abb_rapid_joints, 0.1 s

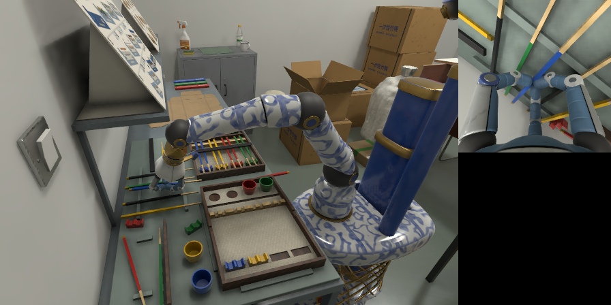R joints -18 33 -30 76 -1 57 -95, 649 -87 32, 26 -31 -91, 3 95 -32, 3, tips 0 -13 132, 5 4 132, -7 6 131. Torso joints 328. Base. Camera 606 573 569, -21 -81 -54, -97 26 0
MoveAbsJ [-17.8,33.3,-29.5,75.8,-1.3,57.1,-95.2], vmax, fine, tool0;
g_MoveTo 2.7;
Set_thumb [0.0,-12.6,131.5];
Set_index [4.6,4.3,131.5];
Set_middle [-6.9,5.9,130.6];
Set_torso [327.7];
Set_base [0.0,0.0,0.0];

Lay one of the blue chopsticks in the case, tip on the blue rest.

MoveAbsJ [-24.1,27.6,-32.0,83.8,-6.2,56.0,-89.9], vmax, fine, tool0;
g_MoveTo 0.2;
Set_thumb [0.0,-2.7,125.5];
Set_index [-7.0,-4.4,120.4];
Set_middle [2.7,-2.0,122.3];
